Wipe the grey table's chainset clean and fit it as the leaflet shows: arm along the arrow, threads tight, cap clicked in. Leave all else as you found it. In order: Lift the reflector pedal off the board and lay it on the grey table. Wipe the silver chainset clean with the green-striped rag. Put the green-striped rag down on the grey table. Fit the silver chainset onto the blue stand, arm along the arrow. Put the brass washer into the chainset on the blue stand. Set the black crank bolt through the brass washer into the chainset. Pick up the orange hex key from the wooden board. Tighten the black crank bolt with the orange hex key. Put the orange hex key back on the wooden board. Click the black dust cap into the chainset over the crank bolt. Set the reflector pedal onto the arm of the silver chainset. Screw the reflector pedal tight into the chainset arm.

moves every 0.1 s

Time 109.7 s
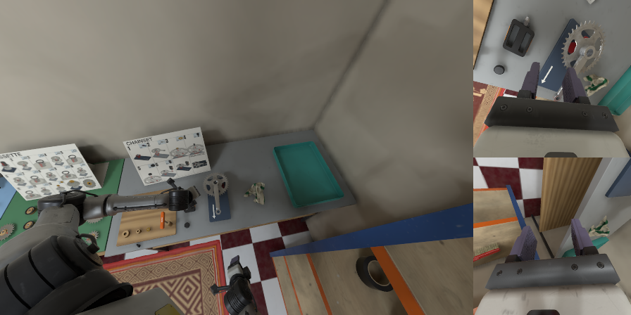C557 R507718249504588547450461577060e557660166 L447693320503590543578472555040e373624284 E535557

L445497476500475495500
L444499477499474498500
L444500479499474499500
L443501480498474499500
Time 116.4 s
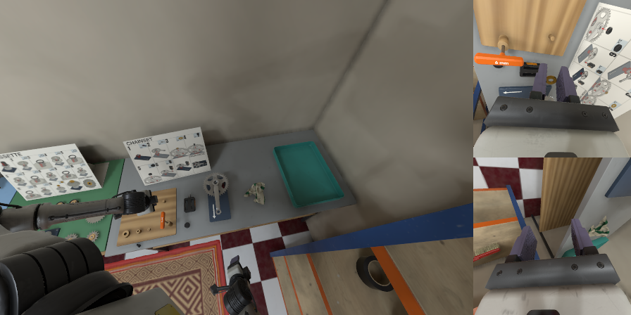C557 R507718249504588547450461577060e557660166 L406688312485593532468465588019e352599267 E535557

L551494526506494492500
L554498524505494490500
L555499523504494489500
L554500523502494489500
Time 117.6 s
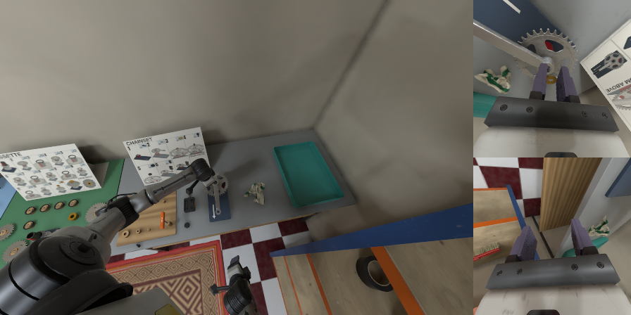C557 R507718249504588547450461577060e557660166 L467701343502600509436494577019e403645288 E535557

L512510506493498501500
L507506504496499500500
L503503502
L501501501
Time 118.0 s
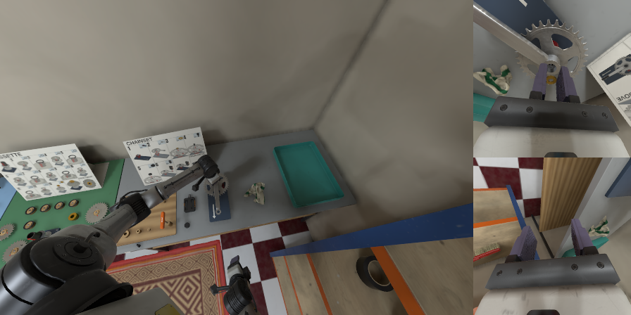C557 R507718249504588547450461577060e557660166 L471704344501600501434500575019e410647290 E535557

L501501500500500500500
L500500500
hold
hold
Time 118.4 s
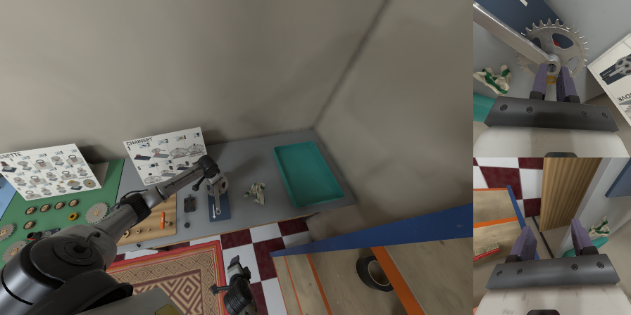C557 R507718249504588547450461577060e557660166 L471704345501600501434500575019e410647291 E535557

hold
L500510500
L500519501
L500518500
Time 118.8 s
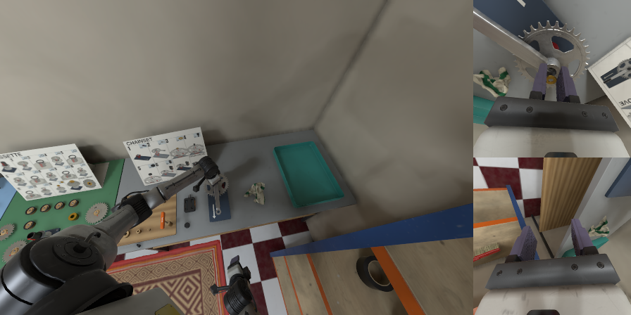C557 R507718249504588547450461577060e557660166 L471708345501600501434500575019e411647290 E535557

L500512500500500500513
L500506500
hold
hold
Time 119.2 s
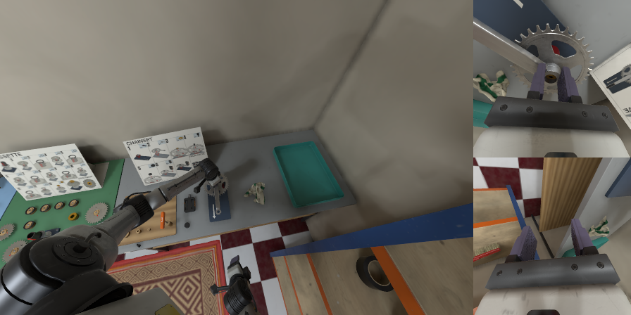C557 R507718249504588547450461577060e557660166 L471712345501600501434500575028e412648290 E535557

hold
hold
L500498500
L500488500
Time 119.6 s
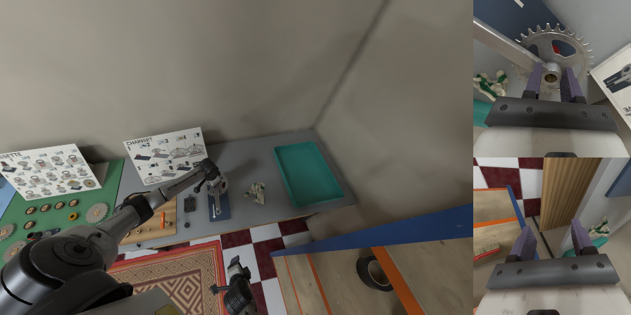C557 R507718249504588547450461577060e557660166 L471711345501600501434500575032e412648290 E535557

L500477500
L500472501
L500474500
L500484500
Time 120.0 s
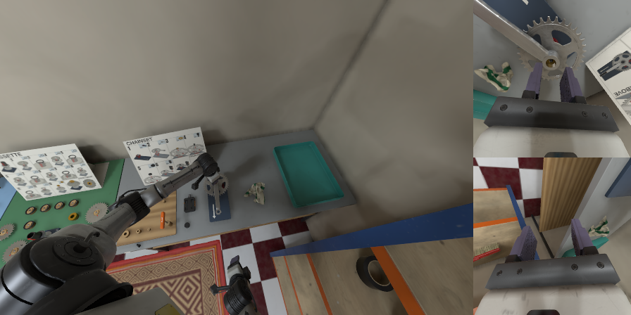C557 R507718249504588547450461577060e557660166 L471699345501600501434500575032e409646291 E535557

hold
hold
L500500500
L498499498501498500497
L485494488509489498500
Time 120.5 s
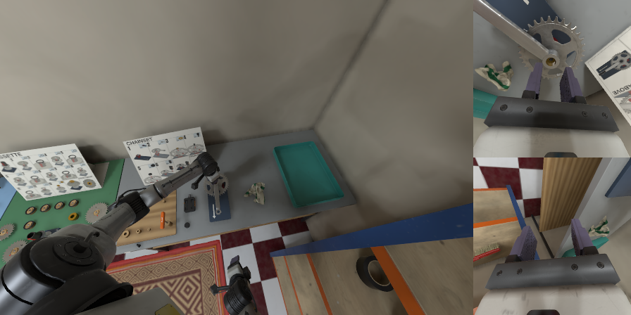C557 R507718249504588547450461577060e557660166 L471699344501600502433499574032e408646291 E535557

L471489477517480496500e458503459
L463487471520477494500e453501447
L463486472520476492497
L461486474517474491500
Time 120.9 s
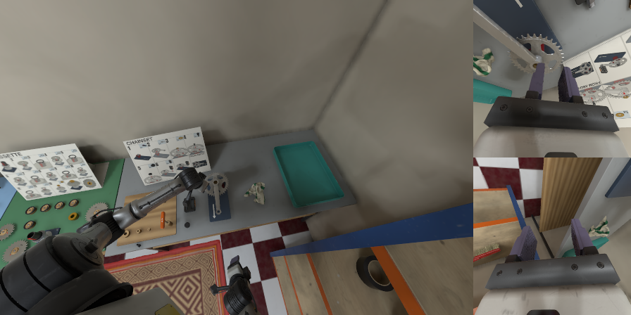C557 R507718249504588547450461577060e557660166 L457693333504595530412489547026e390646270 E535557

L457489473512473491497
L453494474506472493500
L450497475502470494497
L448499475499469495500
